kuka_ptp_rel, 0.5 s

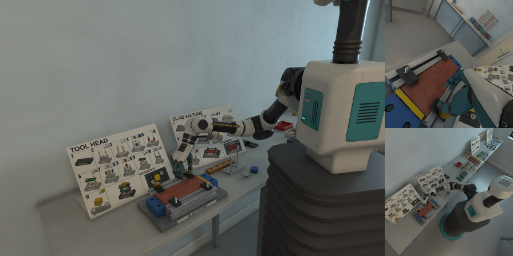R joints 1 42 108 63 -73 -33, 419 -330 94, 0 0 -100, 71 71 0, 39, tips 22 19 125, 24 73 126, 6 73 125, -10 40 66, -21 39 60. Torso joints 461. Base. Camera 489 625 664, -11 -93 -35, -99 13 -4

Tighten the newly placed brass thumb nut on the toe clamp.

PTP_REL {A1 0.97, A2 2.97, A3 -3.73, A4 3.91, A5 1.44, A6 -2.80}
GRIP(34.3)
SET_thumb({thumb_x -6.3, thumb_y -0.4, thumb_z -0.6})
